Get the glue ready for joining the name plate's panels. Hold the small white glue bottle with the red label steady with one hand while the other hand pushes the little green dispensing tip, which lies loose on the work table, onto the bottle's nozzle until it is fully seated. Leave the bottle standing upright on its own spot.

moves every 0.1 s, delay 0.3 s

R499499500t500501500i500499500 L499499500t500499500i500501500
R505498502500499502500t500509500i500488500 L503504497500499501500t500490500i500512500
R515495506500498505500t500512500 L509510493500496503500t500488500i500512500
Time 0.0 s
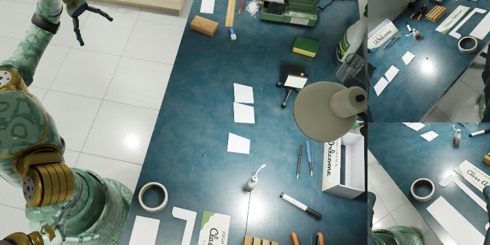C560 R444669287566551555564499423083t500451596i500549597e415708246 L440645401562547437422538451083t500550596i500451597e384678445

R526493510500497510500t500511499i500490499 L516518489500493506500t500489500i500511500
R536491513500497513500t500508499i500492499 L523524485500491508500t500492499i500510499
R544492514500497515500t500506500i500496500 L528529483500490509500t500494500i500511500
R549494515502497516500t500502501i500493500 L530532481500488510500t500495500i500511500
R550497515504501512500t500514500i500472495 L530533480500488511500t500495500i500512500
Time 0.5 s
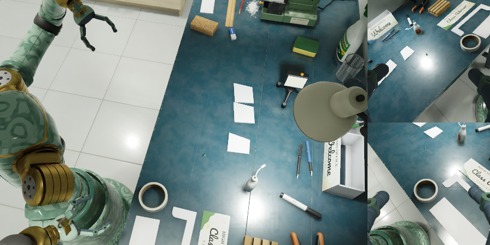C560 R458666292554561558567510426058t500465596i500534597e421698243 L449654396564553444424530442057t500535596i500467597e387679445

R550500513507506505500t500499500i500499500 L530532480500488511500t500494500i500512500
R549504512509509497500t500499499i500501500 L530532481500488510500t500493500i500510500
R548508512508510490500i500513501e508501502 L530533481500488510500t500492500i500505500
R546512512507510487500 L531533481500488511500t500490500i500504500
R546516511506509485500 L531533481500488511500t500494499i500510497
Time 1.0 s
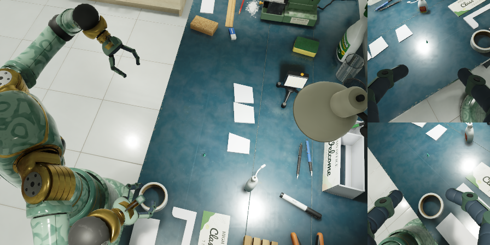C560 R483667299550562561561525425044t500469597i500524597e432687243 L464671387563565457433517427035t500527597i500482597e400680440

R545520510505509484500 L530533481500488510500t500483494i500527487
R543524510505508484500 L530533482500487510500t500494499i500507498
R540528510504507483500 L531532482500488510500t500485495i500514493
R537532509503506482500e512504505 L531533481500489510500t500505503i500484506
R534536509502502482500 L530533481500491507500
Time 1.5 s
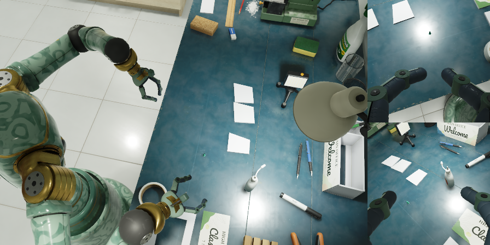C560 R512678305575536555552518417052t500468596i500531597e435687243 L484692376556578473452504412000t500511594i500499592e416683429

R530540508500497484500 L530533482500496503500i500486505
R526544508497492489500 L529535483
R523545508494487495500 L529535483
R520545507493486500500 L527535485
R518543507493486503500 L524534487
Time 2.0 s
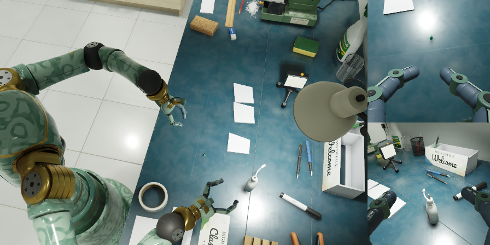C560 R528697309580516557557505418052t500468596i500531597e443689246 L499709367551583478461500408018t500515596i500486597e428687414

R515538509494488504500 L519532489
R511533511496491504500e530494523 L514529492
R509525511497494503500 L510524494
R507519510 L507519496
R504511506e511505511 L503511498e502503489
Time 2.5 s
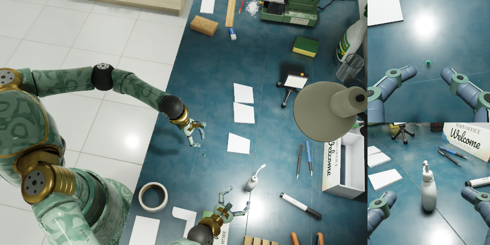C560 R538722314563527573575500434052t500468596i500531597e460681256 L513729360551583478460500408019t500515596i500485597e434694399

L500504500e501501492
hold
R498498501 L498499500
hold
hold
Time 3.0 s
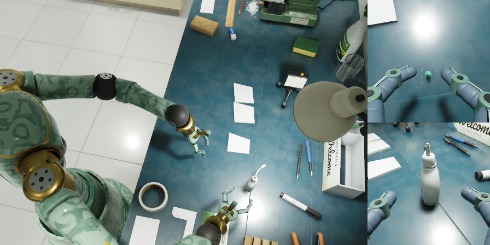C560 R540726317562528573576500435052t500468596i500531597e464682260 L515733359551583478460500408019t500515596i500485597e435696394

hold
hold
R498497500 L496497500
hold
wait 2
R502505505 L498505501
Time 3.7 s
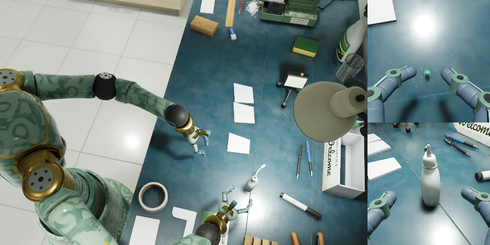C560 R540726317562528573576500435052t500468596i500531597e464682260 L514733359551583478460500408019t500515596i500485597e435696395

R507512510 L497512501
R512518515 L497517501
R514520518 L497518501
R514516519501500499500 L498516500
R513511517 L498514500
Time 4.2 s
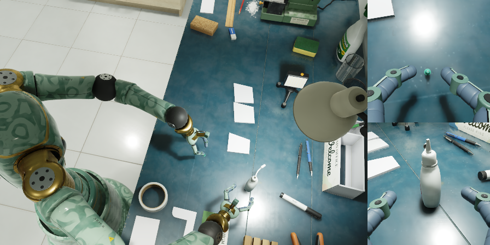C560 R544733322562528573576500435052t500468596i500531597e469684266 L514739359551583478460500408019t500515596i500485597e434699394

R510507514500500500500 L498510500
R507503511 L498506500
R503501506
R500499502
L498499501
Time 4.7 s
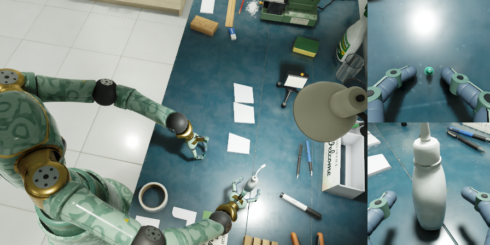C560 R551738329562527574576500435052t500468596i500531597e476689277 L514745359551583478460500408019t500515596i500485597e433702392

hold
Rt500507500i500494500 Lt500495500i500505500
Rt500513500i500488500
Ri500488500 L498499500t500495500i500506500
Rt500510500i500488500 Lt500495500i500506500
Rt500504500i500493499 Lt500496499i500506498
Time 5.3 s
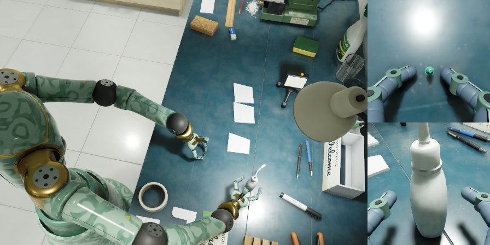C560 R551738329562527574576500435041t500474596i500527597e476689278 L514745359551583478460500408013t500512597i500488597e433702392

Rt500504500i500496500 Lt500491496i500512494
Rt500505499i500493498 Lt500487493i500519489
Rt500510497i500485495 Lt500486493i500519489
Rt500514494i500478491
Ri500479492 Lt500488494i500518490
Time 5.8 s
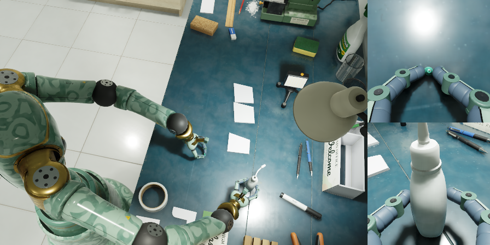C560 R551738329562527573576500435026t500482597i500519597e476689278 L514745359551583478460500408004t500508596i500493596e433702392

Rt500514495i500479492
hold
hold
hold
hold
